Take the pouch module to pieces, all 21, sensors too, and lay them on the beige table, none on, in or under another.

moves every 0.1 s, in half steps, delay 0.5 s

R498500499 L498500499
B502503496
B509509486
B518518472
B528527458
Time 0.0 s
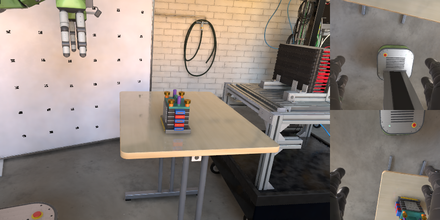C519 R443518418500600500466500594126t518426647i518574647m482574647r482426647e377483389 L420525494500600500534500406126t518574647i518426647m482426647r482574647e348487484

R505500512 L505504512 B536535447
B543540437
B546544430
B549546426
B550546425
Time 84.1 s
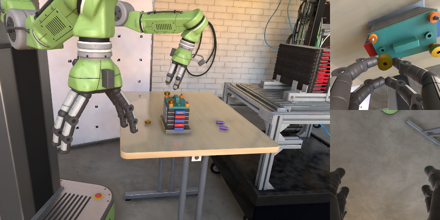C519 R472553363500600500574500567126t518426647i518574647m482574647r482426647e417508415 L512557496474596509467500406020t518518647i518482647m482493643r482507643e457493516

L463508472500614500500i501517494
L466516472502614501500i502517494
L468524470502616501500i502517493m500504498
L473534473500616500500i502517493r500496498
L478542476499614502500i502517493
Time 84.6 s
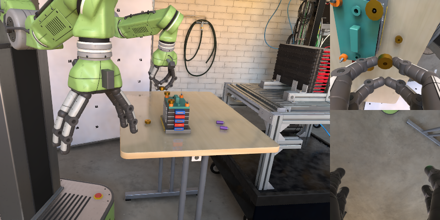C519 R472553363500600500574500567126t518426647i518574647m482574647r482426647e417508415 L500557489495596527402500479019t519517647i518482647m482494643r482507643e441501514

L481550479499616502500i502517494
L485554480500616500500i502517494
L487560481498616499500i502517494
L487564481498616499500i502517494
L483572480497616500500i502517494
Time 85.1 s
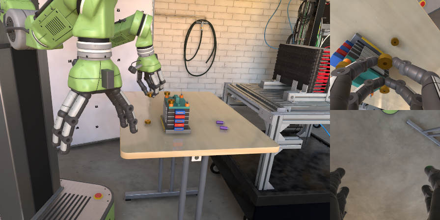C519 R472553363500600500574500567126t518426647i518574647m482574647r482426647e417508415 L494563481521596520431500573019t519517647i518482647m482494642r482506642e427515520

L481576482500610500500i502517494
L486570488498588499500i502517494
L490558494498558499500i502517494
L493538499497528500500i502517494
L497522500499510502500i502517494
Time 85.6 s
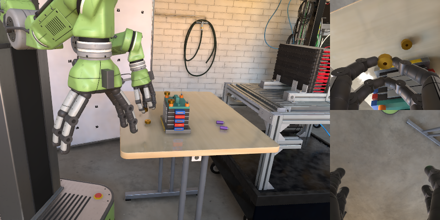C519 R472553363500600500574500567126t518426647i518574647m482574647r482426647e417508415 L490578474528596493526499597019t519517646i518482647m482494642r482506642e416524529

L499508502500502500500i502517494
L499502502i502517494
Li502517494
Li502517494
Lt500491497i502513496m500503499r500497499
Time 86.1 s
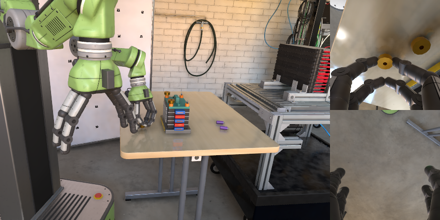C519 R472553363500600500574500567126t518426647i518574647m482574647r482426647e417508415 L488593471519596479574500568019t519517646i518482647m482494642r482506642e414528531

Lt500497499i501505499m500501500r500499500
Lt500501500i500499500m500499500r500501500
Lt500501500i500499500m500499500r500501500
Lt500501500i500498500m500498500r500502500
L499492502t500502500i500498500m500497500r500503500
L499478502500502500500t500506500i500494500m500491501r500509501
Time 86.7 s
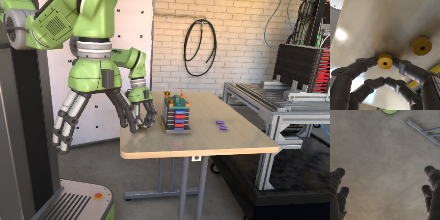C519 R472553363500600500574500567126t518426647i518574647m482574647r482426647e417508415 L488594471519596479574500567020t519517647i518482647m482494643r482507643e414528531

L500448503500516500500t500506499m500487502r500513502
L503422505500534500500t500504500m500487503r500513503
L511402515500560500500m500490503r500509503
L519392527499584502500r500506502
L530394539499600502500m500497501
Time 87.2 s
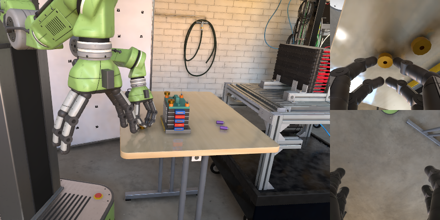C519 R472553363500600500574500567126t518426647i518574647m482574647r482426647e417508415 L488593472519596479574500567025t519520647i518479647m482491643r482509643e414528531

L540406549500604500500i500500499
L553428565500604500500m500499500
L564450577500598500500
L565478575500580500500
L554500563501556498500e567472498
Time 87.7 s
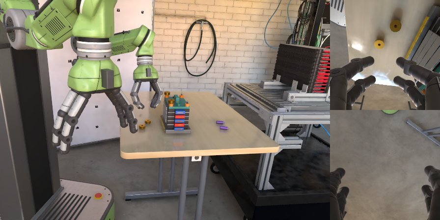C519 R471553363500600500574500567126t518426647i518574647m482574647r482426647e417508415 L490571475507596472597500526036t519526647i518474647m482476647r482524646e417524529

L530506539501528498500
L510502516501510498500
hold
hold
hold
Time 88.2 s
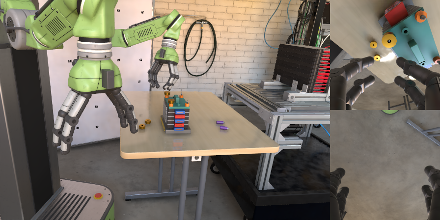C519 R472553363500600500574500567126t518426647i518574647m482574647r482426647e417508415 L503558492485596475586500448035t519526647i518474646m482475647r482525647e438516524

hold
L497514503500522500500
L496526505500542500500
L495530503500538500500
L496522502500520500500
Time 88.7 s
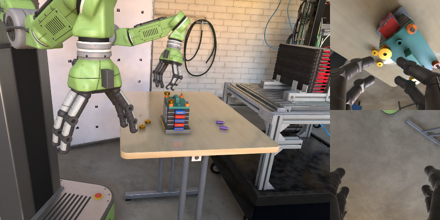C519 R471553363500600500574500567126t518426647i518574647m482574647r482426647e417507415 L506559495484596477581500441035t519526647i518474646m482475647r482525647e442514524

L497514503500508500500
hold
hold
hold
Lt500494500i500505500m500506500r500494500
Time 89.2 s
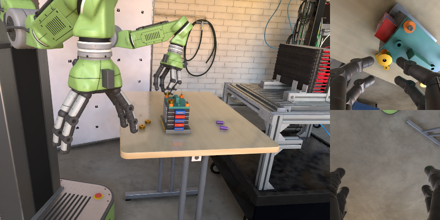C519 R472553363500600500574500567126t518426647i518574647m482574647r482426647e417507415 L505564495479596481566500425035t519526647i518474646m482475647r482525647e444516524

Li500511500m500510500r500490500
Lt500494500m500505500r500495500
Lt500494500i500504500m500505500r500495500
Lt500498499i500502499m500503499r500498499
L498498499500492500500t500494497i500509496m500509496r500491496
L503498497500450500500t500490495i500516494m500515494r500486494
